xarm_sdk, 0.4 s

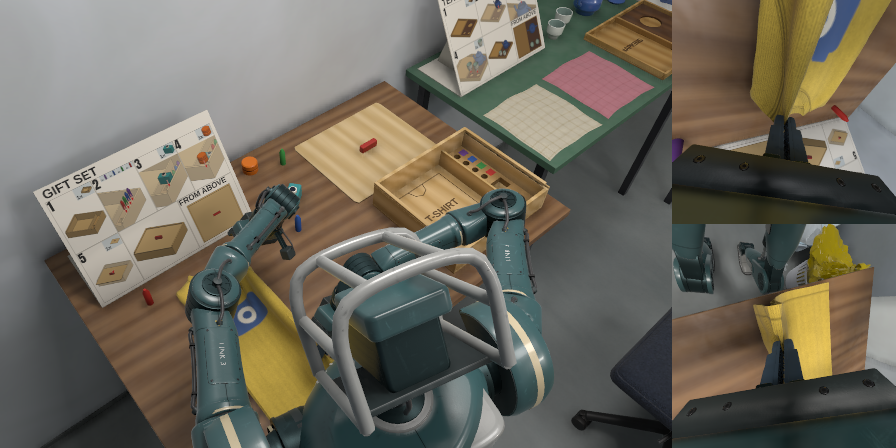R 297 -13 76, -11 46 -88, -22 85 48, 4. L 603 60 74, 20 51 -83, -20 86 48, 3. Base. Camera -240 226 1172, 58 -29 -76, -44 -90 1
right.set_servo_cartesian([296.8, -13.4, 76.5, 151.6, 0.6, -165.9])
right.set_gripper_position(28)
left.set_servo_cartesian([602.6, 59.7, 74.3, 150.3, 16.1, -175.7])
left.set_gripper_position(27)
base.move(0.0, 0.0, 0.0)

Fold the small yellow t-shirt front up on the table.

right.set_servo_cartesian([299.0, -23.3, 52.4, 150.4, 0.6, -165.9])
right.set_gripper_position(27)
left.set_servo_cartesian([604.5, 50.3, 50.1, 148.8, 16.0, -176.1])
left.set_gripper_position(0)
base.move(-0.1, -0.1, 0.0)
